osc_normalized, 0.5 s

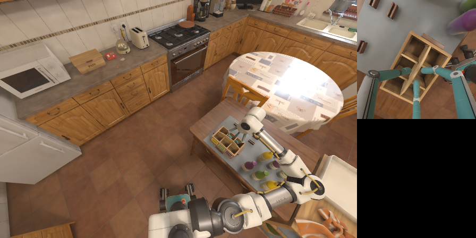R 448 -470 159, -1 1 -100, -57 82 1, 27, tips 0 -20 199, 17 10 199, -17 10 199. Base. Camera 140 -18 980, 54 -6 -84, -13 -99 0

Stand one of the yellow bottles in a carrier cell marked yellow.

[-0.386, -0.584, 0.096, 0.001, -0.003, -0.012, 0.57, 0.000, -0.016, 0.002, 0.014, 0.009, 0.003, -0.015, 0.009, 0.003, 0.000, 0.000, 0.000]
